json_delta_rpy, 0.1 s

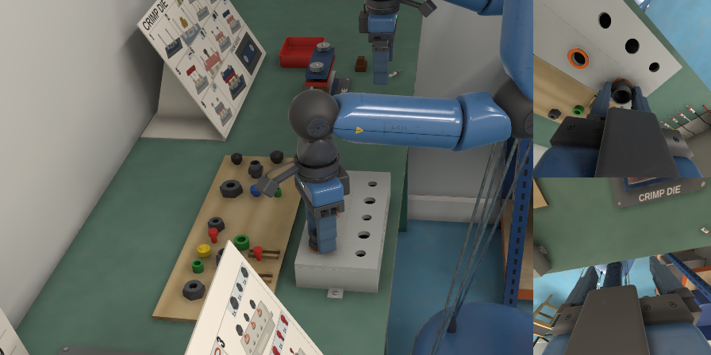R 315 -159 130, 0 0 -100, 0 -100 0, 94. L 371 312 61, 0 0 -100, -48 88 0, 38. Base. Camera 181 1307 857, 22 -80 -55, -97 -21 -8

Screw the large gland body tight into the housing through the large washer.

{"left": {"rotation": {"roll": 0.0, "pitch": 0.0, "yaw": 0.3}, "grip": 0.54}}
